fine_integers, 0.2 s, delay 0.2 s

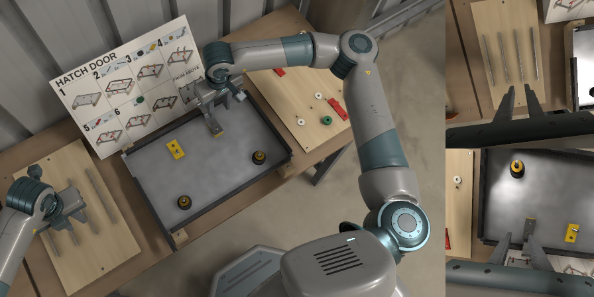R 610 -129 110, 1 0 -100, 1 100 0, 43. L 518 371 136, 0 0 -100, 0 -100 0, 26. Base. Camera 138 155 1169, 31 -20 -93, -53 -85 0
61045,-12878,10996,93,31349,-20,4321,51831,37146,13583,31377,32,39,2575,0,0,0

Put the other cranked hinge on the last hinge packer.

62715,-25755,12988,224,31349,-23,4321,51837,37022,13636,31396,30,40,2575,-7,-6,4
